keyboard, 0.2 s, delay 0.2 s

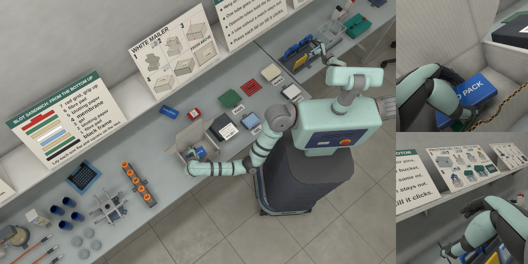R 542 1432 1120, -82 39 42, 37 -19 91, 70, tips 12 -2 105, 18 80 105, 3 80 105. L -68 1676 599, 29 93 24, 51 7 -86, 51, tips 13 -11 105, 17 -75 106, 3 -74 105. Base. Camera 2524, -3 92 40, 100 4 0

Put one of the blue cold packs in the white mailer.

L> f1 x15 thumb 0 4 1 index 0 -1 0 middle 0 -2 0
